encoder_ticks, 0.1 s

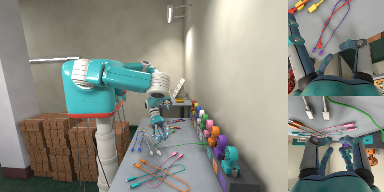R joints 81 15 -105 99 68 -106 128, 368 -153 87, 27 -67 -70, 84 -19 50, 28, tips 0 -22 122, 20 0 122, 0 20 122, -19 0 122. L joints 78 67 -96 108 87 -63 64, 426 306 120, 0 0 -100, -99 -14 0, 26, tips 0 20 111, 96 0 108, 0 -20 111, -96 0 109. Torso joints 518. Base. Camera 318 -886 465, -6 98 -19, 100 5 -5
2967,2222,858,3172,2825,836,3506,28,0,-22,122,20,0,122,0,20,122,-19,0,122,2934,2811,954,3272,3037,1331,2780,26,0,20,111,96,0,108,0,-20,111,-96,0,109,518,0,0,2048

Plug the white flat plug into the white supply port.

2979,2201,829,3169,2888,871,3584,35,0,-24,123,24,0,123,0,24,123,-24,0,123,2933,2810,953,3271,3036,1332,2780,26,0,20,111,96,0,108,0,-20,111,-96,0,109,519,0,0,2048
